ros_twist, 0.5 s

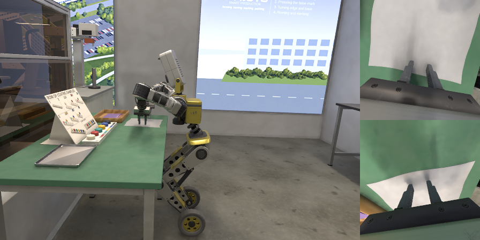R 287 -161 24, 1 29 -96, -100 6 0, 34. L 299 44 25, -1 -29 -96, -100 6 -1, 33. Base. Camera 101 1837 460, -4 -97 -22, -100 3 5

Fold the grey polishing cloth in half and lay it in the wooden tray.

right_twist: {linear: {x: 0.001, y: -0.002, z: -0.020}, angular: {x: 0.00, y: 0.00, z: 0.00}}
right_gripper: {position: 0.033}
left_twist: {linear: {x: 0.000, y: 0.001, z: -0.021}, angular: {x: 0.00, y: 0.00, z: 0.00}}
left_gripper: {position: 0.033}
cmd_vel: {linear: {x: 0.000, y: 0.000}, angular: {z: 0.000}}
